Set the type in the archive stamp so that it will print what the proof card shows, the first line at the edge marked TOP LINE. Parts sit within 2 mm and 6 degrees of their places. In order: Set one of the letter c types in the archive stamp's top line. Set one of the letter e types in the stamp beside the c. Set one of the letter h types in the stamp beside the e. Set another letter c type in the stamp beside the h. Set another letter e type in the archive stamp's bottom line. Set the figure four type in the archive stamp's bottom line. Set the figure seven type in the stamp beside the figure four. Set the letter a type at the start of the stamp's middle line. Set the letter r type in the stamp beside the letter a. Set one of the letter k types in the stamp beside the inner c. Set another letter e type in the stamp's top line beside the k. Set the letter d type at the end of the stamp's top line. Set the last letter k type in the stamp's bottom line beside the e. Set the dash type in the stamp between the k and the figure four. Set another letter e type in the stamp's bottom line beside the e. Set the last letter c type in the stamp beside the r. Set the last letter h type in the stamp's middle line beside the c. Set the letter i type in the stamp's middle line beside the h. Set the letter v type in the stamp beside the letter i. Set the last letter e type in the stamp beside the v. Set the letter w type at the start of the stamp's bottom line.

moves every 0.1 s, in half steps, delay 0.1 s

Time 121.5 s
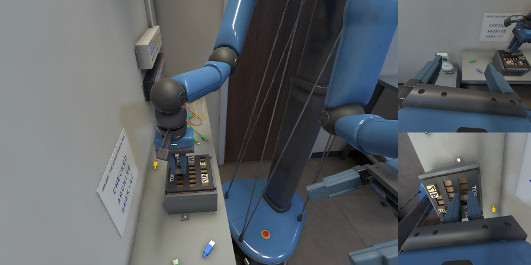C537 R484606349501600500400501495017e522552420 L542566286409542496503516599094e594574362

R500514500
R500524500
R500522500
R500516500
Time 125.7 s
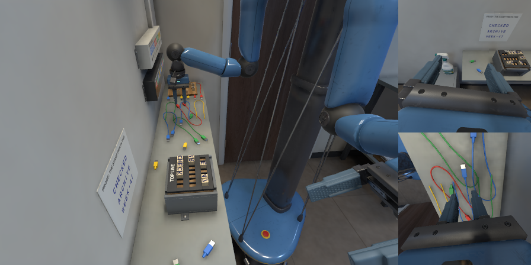C537 R477614470500600499400500494030e555574472 L542566286409542496503516599094e594574362

R492510609
R492510609
R492510609
R494510609
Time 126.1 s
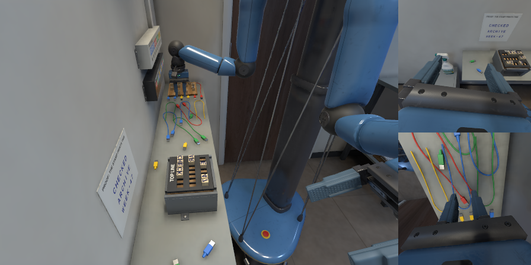C537 R476617494500600499400500494030e551574472 L542566286409542496503516599094e594574362

R494510609502498500500
R492510609
R488510606
R477512599
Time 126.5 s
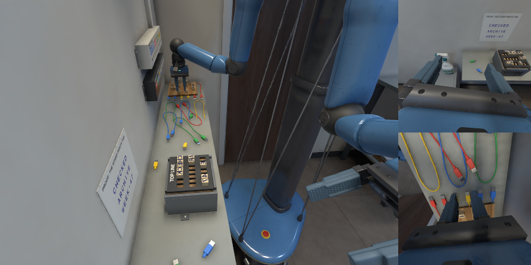C537 R475619518500600499400500493030e542574477 L542566286409542496503516599094e594574362

R468514585
R473526554
R483534521
R493522505
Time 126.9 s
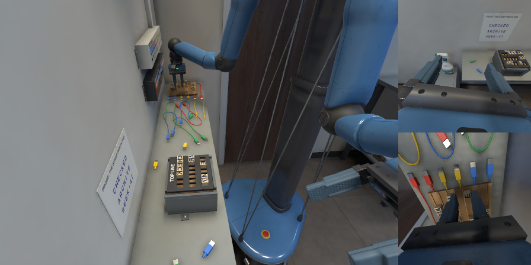C537 R470623535500600499400500493030e532572486 L542566286409542496503516599094e594574362

R498506500
hold
R500500500
R498502502
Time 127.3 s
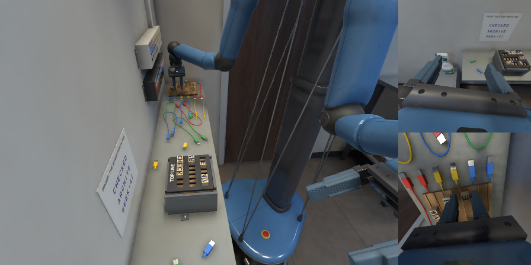C537 R469626536500600500400500493030e531571486 L542566286409542496503516599094e594574362

R498512502
R500522500
R502522498
R502518498500500500483
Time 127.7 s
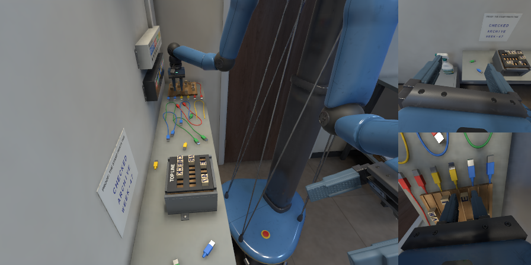C537 R469629536500600500400500493030e531571486 L542566286409542496503516599094e594574362

R500510500
R500506500
hold
hold
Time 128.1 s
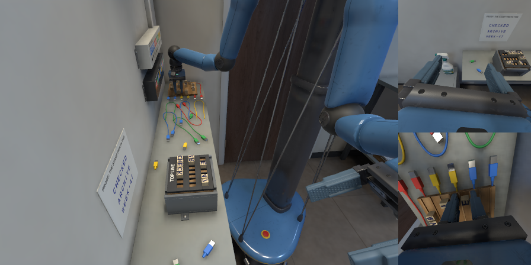C537 R469632536500600500400500493019e531571486 L542566286409542496503516599094e594574362

hold
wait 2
R500476500
R503452496
R516444481
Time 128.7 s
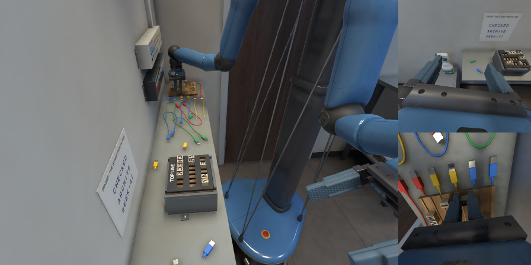C537 R469630536500600500400500493017e532571486 L542566286409542496503516599094e594574362

R529446459
R527460428
R518480402
R511490390
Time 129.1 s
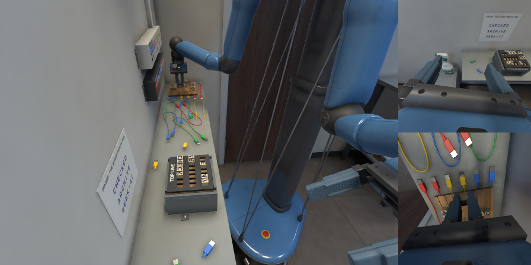C537 R473619527500600500400500493017e538573481 L542566286409542496503516599094e594574362

R507490389
R507490389
R504490391
R505490389
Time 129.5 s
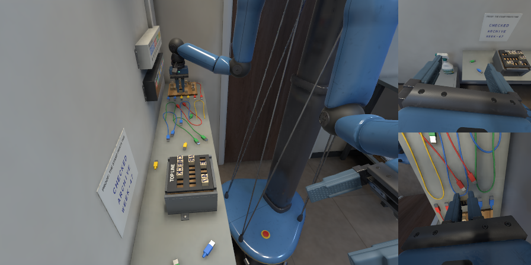C537 R475616502500600501400500493017e548574473 L542566286409542496503516599094e594574362

R507490389
R507490389
R505490389
R505490389
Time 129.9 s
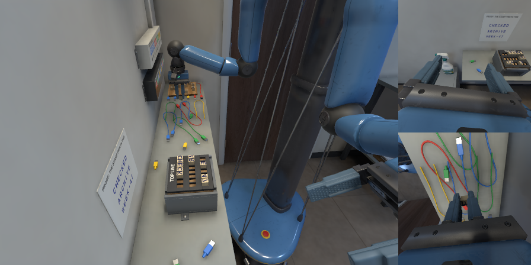C537 R477614478500600501400500493017e554574472 L542566286409542496503516599094e594574362

R505490389498502500500
R505490389
R505490389
R505492389
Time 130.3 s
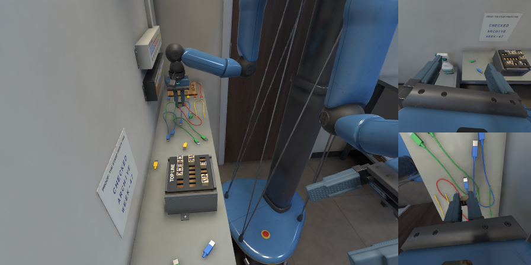C537 R478611454500600501400500494017e552574473 L542566286409542496503516599094e594574362

R505494387
R503494386
R503492388498500502500
R503490388
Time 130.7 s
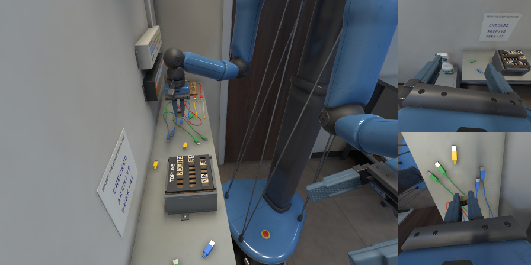C537 R479610429500600501400500494017e544574469 L542566286409542496503516599094e594574362

R501490388
R503488388
R505486389
R507484387
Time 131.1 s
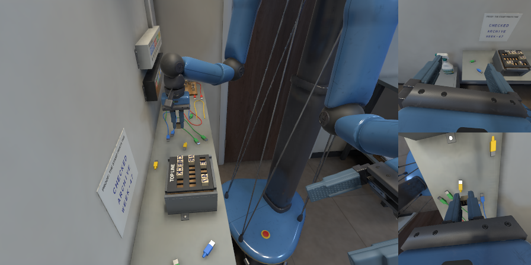C537 R480607405499600500400499494017e535572458 L542566286409542496503516599094e594574362

R507486389
R509490389500500498500
R509494389
R509496389
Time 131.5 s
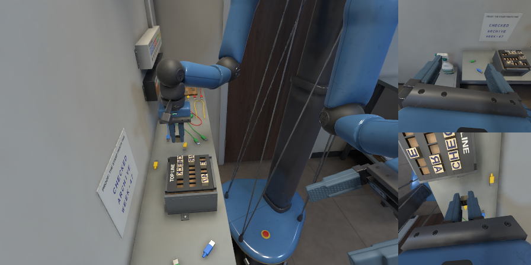C537 R481605381500600501400500494017e528566442 L542566286409542496503516599094e594574362

R510498392
R509500398
R507502407
R505504427
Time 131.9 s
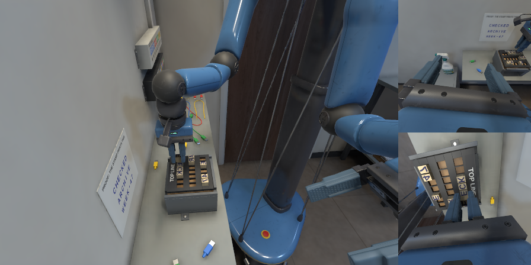C537 R483605357500600501400500494017e523556425 L542566286409542496503516599094e594574362

R504506452
R501506476
R499502494498502500500
hold
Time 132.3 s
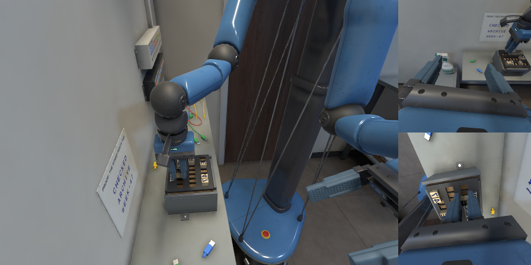C537 R484606345500600501400500494017e521549416 L542566286409542496503516599094e594574362

hold
hold
hold
R500512500
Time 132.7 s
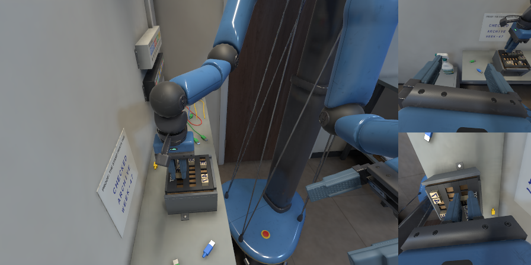C537 R484606345500600500400500495017e521549416 L542566286409542496503516599094e594574362

R500524500
R500522500
R500514502
R500512500
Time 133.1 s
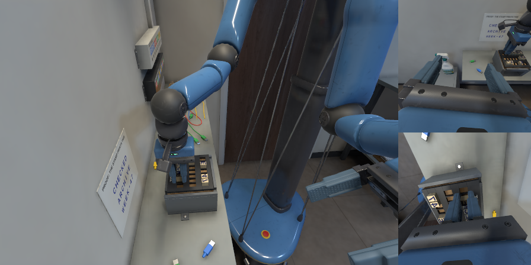C537 R484610345500600500400500495017e521549416 L542566286409542496503516599094e594574362

R500512500
hold
hold
hold
R500502500
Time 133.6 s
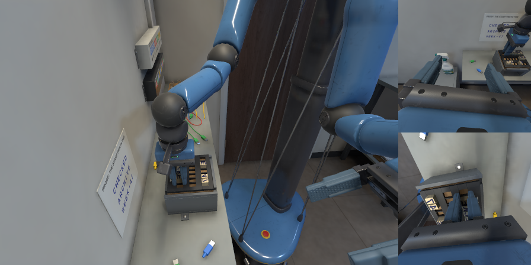C537 R484612345500600500400500495017e521549416 L542566286409542496503516599094e594574362

R500506500500500502510
R500504502500500500508
hold
R500500500500500500500
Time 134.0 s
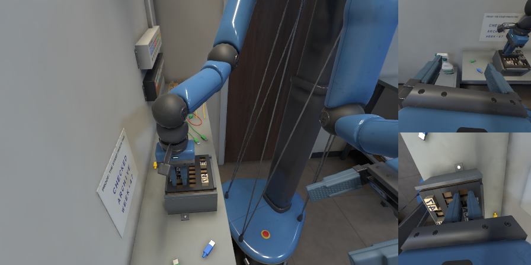C537 R484613345500600500400500495024e521549416 L542566286409542496503516599094e594574362

R500496500
R502480502
R500462510500500500505
R496466540
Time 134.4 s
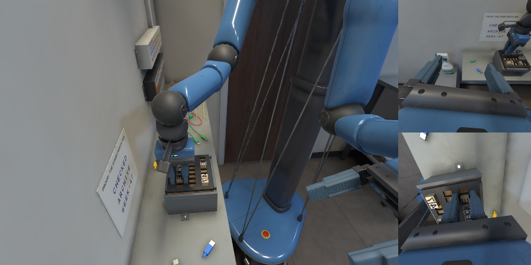C537 R484610345500600500400500495025e521549416 L542566286409542496503516599094e594574362

R490480576
R488492600
R486498609
R485502613
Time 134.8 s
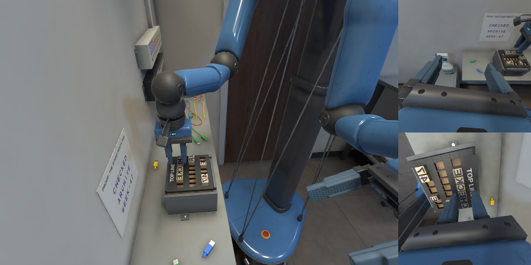C537 R482606362500600499400500495030e523558428 L542566286409542496503516599094e594574362

R485504611
R487504610
R489506612502498500500
R489508612
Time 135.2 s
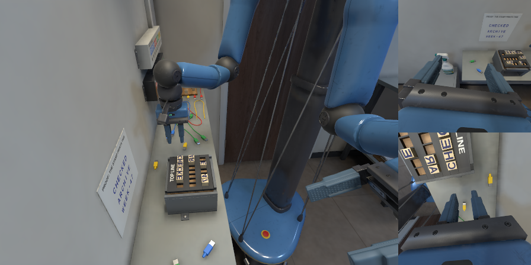C537 R479606387500600499400500495030e528567445 L542566286409542496503516599094e594574362

R493510611
R500510610
R504510611
R505510611
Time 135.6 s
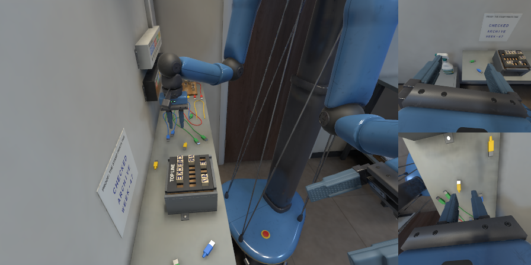C537 R478608412500600499400500494030e535572459 L542566286409542496503516599094e594574362

R505510611
R502510611
R496508609
R493508611
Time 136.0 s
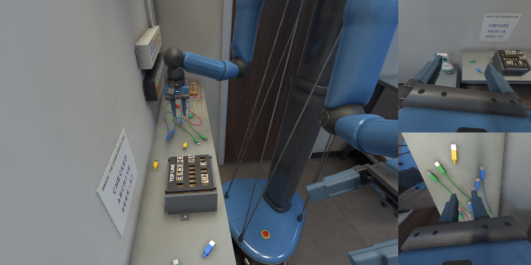C537 R479610436500600499400500494030e546574470 L542566286409542496503516599094e594574362

R493508611
R493510611
R493510611
R493510611
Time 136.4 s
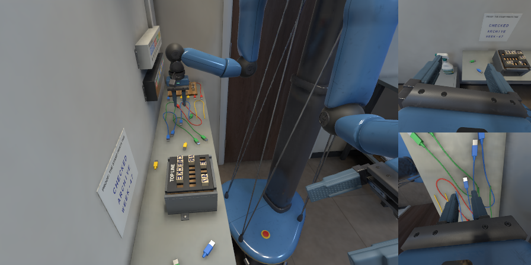C537 R477612461500600499400500494030e553574473 L542566286409542496503516599094e594574362

R493508611
R493510613
R493510613502498500500
R493508613
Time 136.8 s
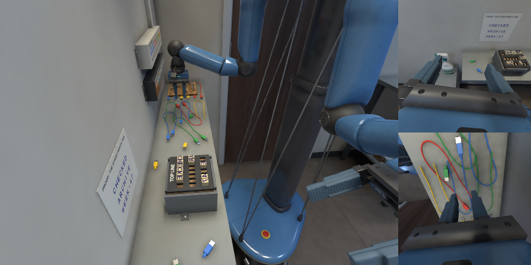C537 R476614485500600499400500494030e553574472 L542566286409542496503516599094e594574362

R493508613
R491510613
R493510613
R493508613
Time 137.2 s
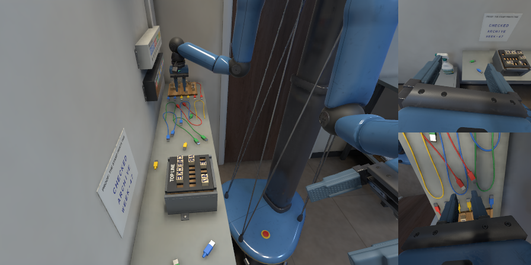C537 R475616509500600499400500493030e546574474 L542566286409542496503516599094e594574362

R493508613
R493508613
R493508613
R491508613
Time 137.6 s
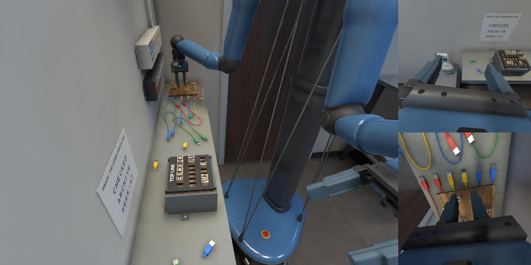C537 R474618534500600499400500493030e536573483 L542566286409542496503516599094e594574362

R489508612
R478508608
R461506598
R436508571
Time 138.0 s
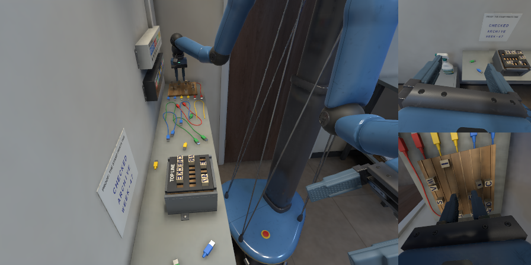C537 R470620558500600499400500493030e526568497 L542566286409542496503516599094e594574362

R420512541
R435522519
R460530508
R482520500
